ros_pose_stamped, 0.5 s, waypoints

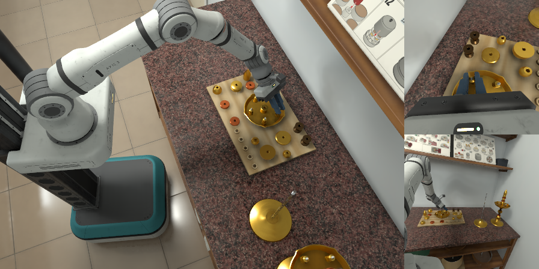R 773 70 60, 43 -51 -75, -76 -65 0, 14. Base. Camera 456 -515 1060, 2 45 -89, 100 -8 -2
pose: {position: {x: 0.7731, y: 0.0698, z: 0.0605}, orientation: {x: 0.849, y: -0.392, z: 0.321, w: 0.151}}
gripper: {position: 0.0135}
base: {forward: 0.0000, left: 0.0000, turn_left: 0.000}

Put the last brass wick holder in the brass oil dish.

pose: {position: {x: 0.7727, y: 0.0690, z: 0.0497}, orientation: {x: 0.849, y: -0.392, z: 0.320, w: 0.150}}
gripper: {position: 0.0066}
base: {forward: -0.0002, left: 0.0000, turn_left: 0.000}
